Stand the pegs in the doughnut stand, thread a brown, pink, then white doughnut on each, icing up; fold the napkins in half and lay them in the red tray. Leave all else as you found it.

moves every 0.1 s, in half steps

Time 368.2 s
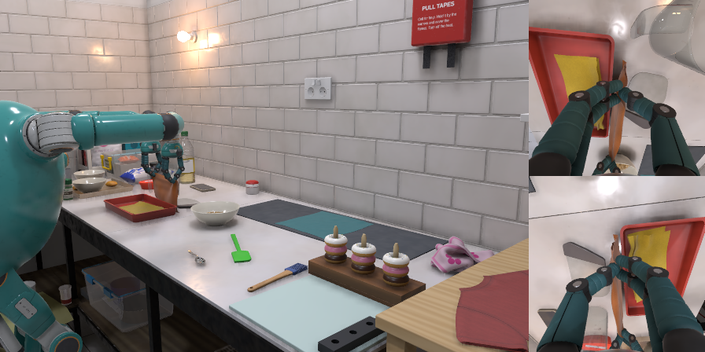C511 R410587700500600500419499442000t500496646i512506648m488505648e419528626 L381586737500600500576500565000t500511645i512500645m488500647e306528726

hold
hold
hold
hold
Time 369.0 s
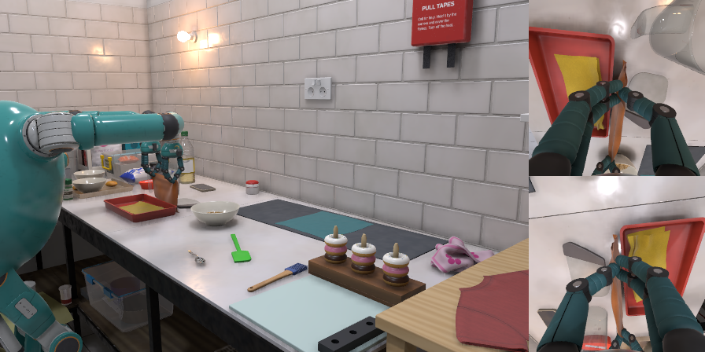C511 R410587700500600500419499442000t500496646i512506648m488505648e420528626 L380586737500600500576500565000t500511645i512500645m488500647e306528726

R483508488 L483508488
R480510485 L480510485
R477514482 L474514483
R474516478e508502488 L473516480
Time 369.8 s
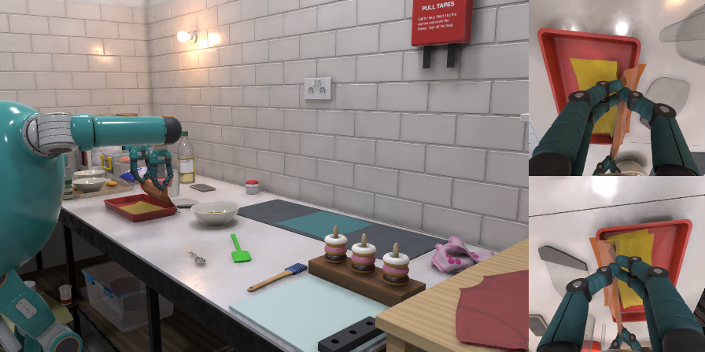C511 R400593692500600500419500442000t500496646i512506648m488505648e423531621 L370592729500600500576500565000t500511645i512500645m488500647e294531732

R474520478 L475518481
R473520480 L474520478
R475520481 L474520478
R475520479 L473520480
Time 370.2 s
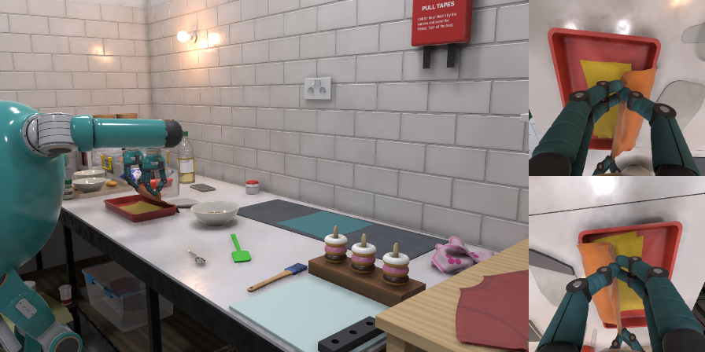C511 R394597688500600500419500442000t500496646i512506648m488505648e424533619 L364596725500600500576500565000t500511645i512500645m488500647e289533733

R474520478 L474520478
R474520478 L474520478
R474520478 L473520480
R474520478 L474522478
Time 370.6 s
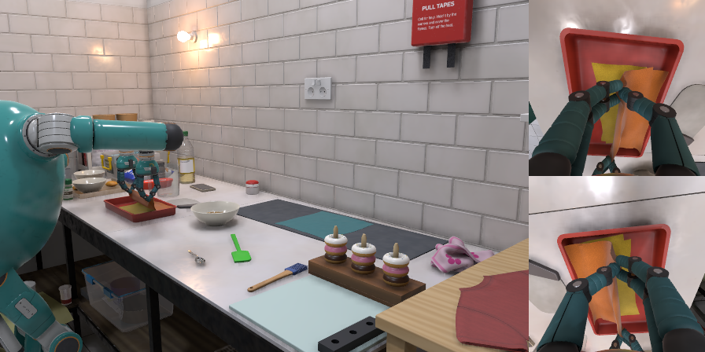C511 R389601684500600500419500442000t500496646i512506648m488505648e424536618 L359600721500600500576499565000t500511645i512500645m488500647e285535734

R475518481 L475520481
R477516482e500502500 L477516482
R479516482 L480514483
R484512486 L484512486
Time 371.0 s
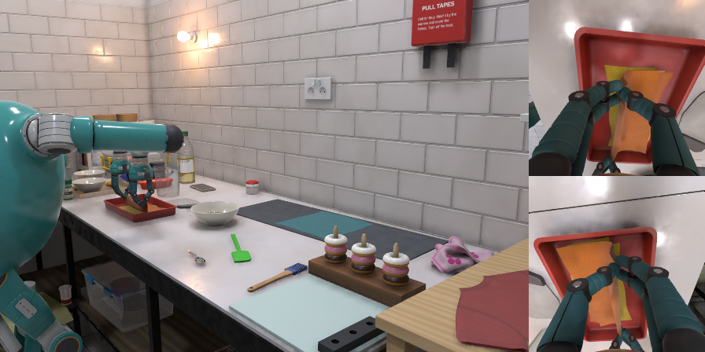C511 R383605679500600500419500442000t500496646i512506648m488505648e424537617 L354604716500600500576500565000t500511645i512500645m488500647e281537735

R489510490 L486510491
R490508492 L489508494
L495504496
hold
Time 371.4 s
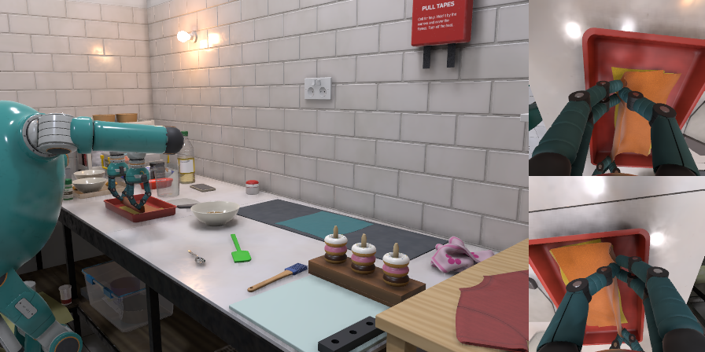C511 R381607677500600500419500442000t500496646i512506648m488505648e424538617 L351606715500600500576500565000t500511645i512500645m488500647e279538735

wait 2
L500500500
hold
R500500500
R496504499 L497504497
R495510496 L495510496
R494514494 L493514496
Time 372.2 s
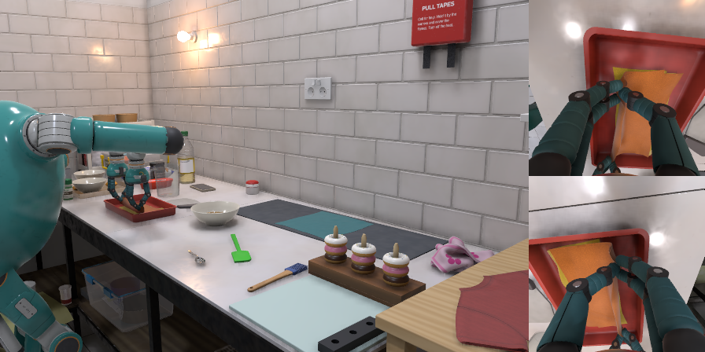C511 R380608677500600500419500442000t500496646i512506648m488505648e424539617 L351607714500600500576500565000t500511645i512500645m488500647e279538735

R492514493 L492514493
R492516493 L492516493
R493516496 L493516496
R495514496 L495514496
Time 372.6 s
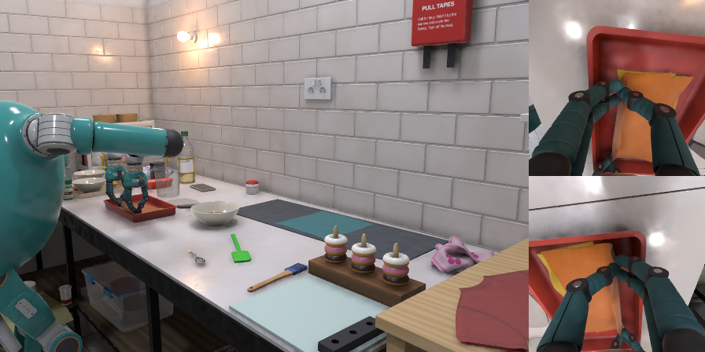C511 R379611676500600500419500442000t500496646i512506648m488505648e424541617 L349610713500600500576500565000t500511645i512500645m488500647e278540735

R497510497 L497508497
L499504497
hold
hold
Rt500514493i500488494 L499500502
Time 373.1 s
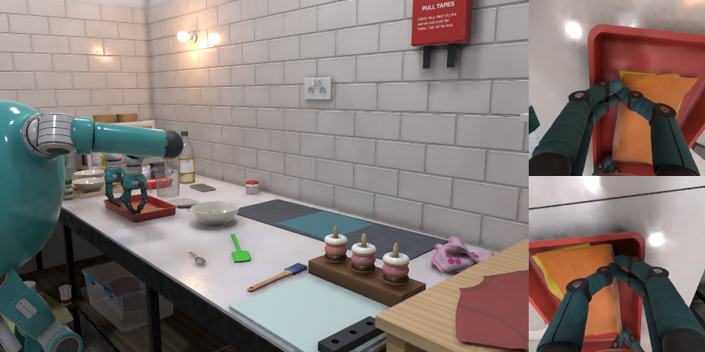C511 R378612675500600500419500442000t500496646i512506648m488505648e424542617 L349611713500600500576500565000t500511645i512500645m488500647e278541735

R501500503t500508495i500493496m500493496 L501500503t500493497i500502498m500504497
R503498503t500497498i500502498m500502498 Lt500500499i500493500m500494499
Rt500489500i500508499m500509499 L504498501t500504501i500486501m500487500
Rt500488501i500509500m500510500 Lt500506501i500486501m500486500
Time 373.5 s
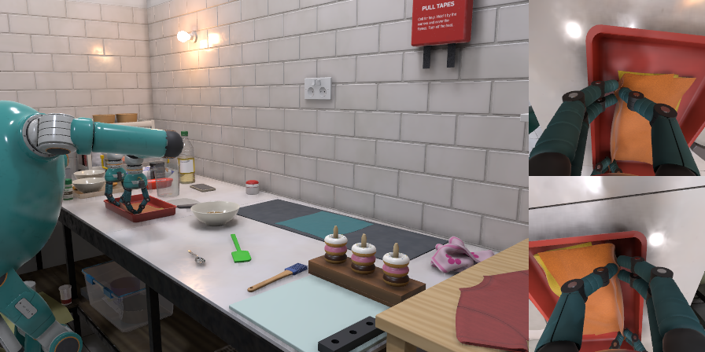C511 R379612676500600500419500442003t500490645i512510646m488510646e424541617 L349611713500600500576500565004t500513645i512491646m488492646e278541735

R502500501t500490501m500508500
Rt500496500i500503500 Lm500495500
Rm500501500 Li500497501m500499500
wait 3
R500496500 L499496502
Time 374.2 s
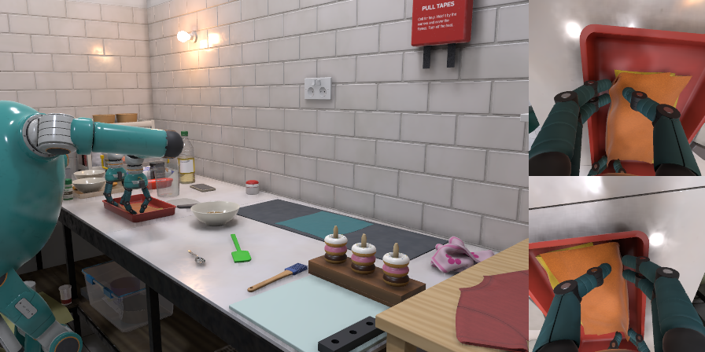C511 R379612676500600500419500442014t500484645i512515646m488515647e424541617 L349611713500600500576500565015t500517645i512485647m488485646e278541735

R500492500 L499492502
R500486500 L500486500i500500501
R500484500 L500484500i500501500
R502482501 L503482503
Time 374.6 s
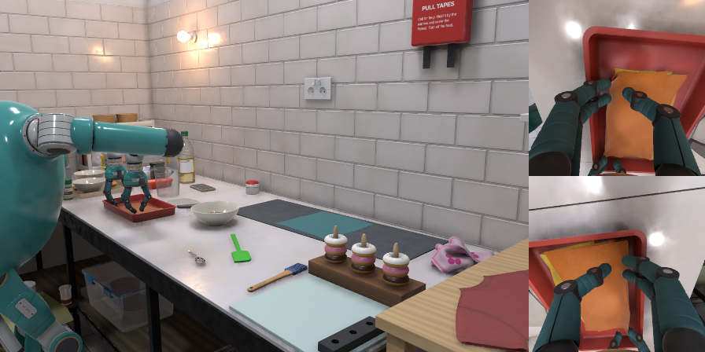C511 R379609676500600500419500442014t500484645i512515646m488515647e424540617 L349609713500600500576500565015t500517645i512484647m488485646e278539735

R505482504 L505482504
R507482504 L507484504
R508484507 L506484506
R506486506 L507486504
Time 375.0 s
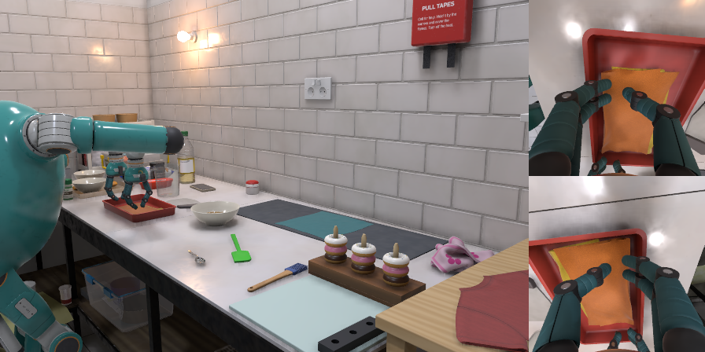C511 R380606676500600500419500442014t500484645i512515646m488515647e424538617 L350606714500600500576500565015t500517645i512485647m488485646e279538735

R505490504 L507490504
R504494501 L503494503
hold
hold
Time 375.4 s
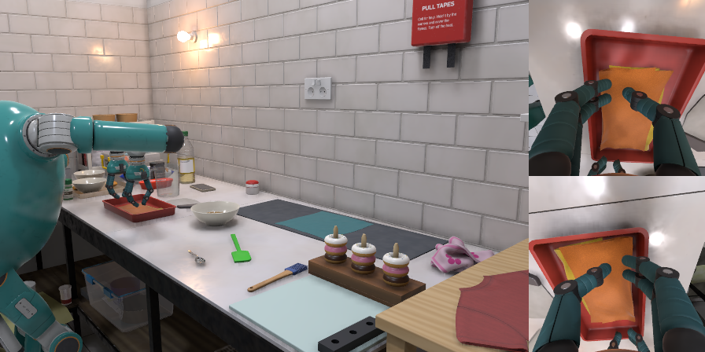C511 R381604677500600500419500442014t500484645i512515646m488515647e425537617 L351603715500600500576500565015t500517645i512485647m488485646e279537735

hold
R501504504 L504504499499500502500
R501506509497498503500 L511508499496500505500
R502508511496496505500 L513508498496500505500
R504510514496496505500 L515508499496500505500
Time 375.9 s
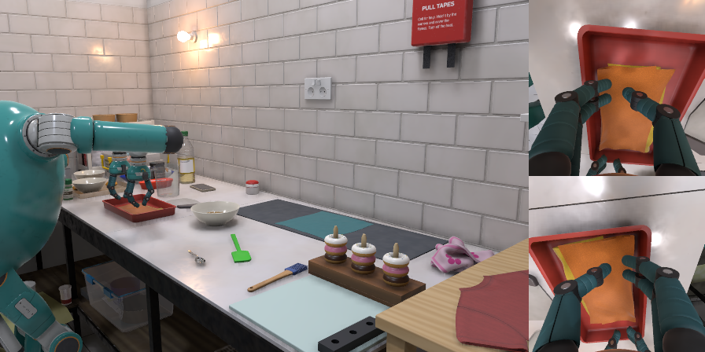C511 R381605679498600499419498441014t500484645i512515646m488515647e424538618 L353604715498600498576503565015t500517645i512485647m488485646e282538735

R501510515496496505500 L516510497496500505500
R501510515496496505500 L518512498496500507500
R503510516496496505500 L517510499496500507500
R503510516496496507500 L517510499494500504500
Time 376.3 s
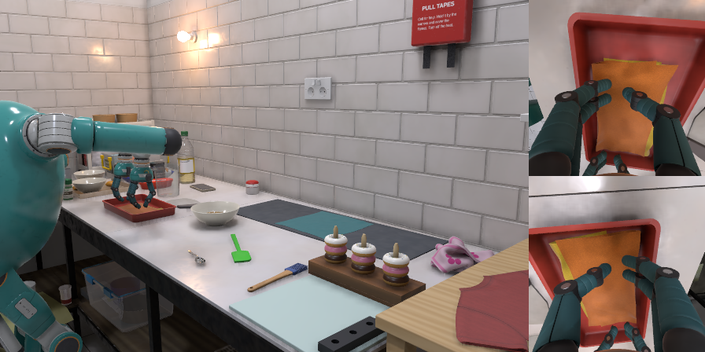C511 R382607682495600496421493439014t500484645i512515646m488515647e422540620 L356607714493600495576508565015t500517645i512485647m488485646e288540733

R503508516496496507500 L517510499494500504500
R503510516496496505500 L517512499496500505500
R504512514499496504500 L515514501499500504500
R505516510499496504500 L510516501499500502500
